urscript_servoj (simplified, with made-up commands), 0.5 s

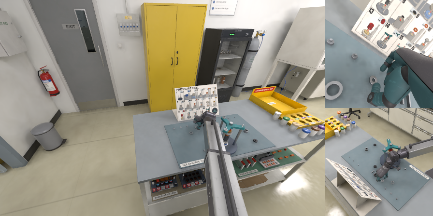R joints 9 87 205 15 -50 -24, 842 -70 26, 4 0 -100, 99 16 4, 15, tips 17 24 104, 17 72 106, 7 37 87, -9 31 79, -18 32 70. Torso joints 609. Base. Camera 43 176 757, 82 4 -57, 5 -100 0
servoj([0.1517, 1.5159, 0.205, 0.2533, -0.8677, -0.4103])
rq_move(215)
set_thumb([0.017, 0.024, 0.104])
set_index([0.017, 0.072, 0.106])
set_middle([0.007, 0.037, 0.087])
set_ring([-0.009, 0.031, 0.079])
set_little([-0.018, 0.032, 0.070])
set_torso([0.609])
set_base([0.000, 0.000, 0.0000])

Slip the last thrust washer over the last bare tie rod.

servoj([0.1505, 1.5087, 0.205, 0.2537, -0.8605, -0.4110])
rq_move(214)
set_ring([-0.009, 0.031, 0.078])
set_little([-0.018, 0.033, 0.070])
set_base([0.000, 0.000, -0.0001])
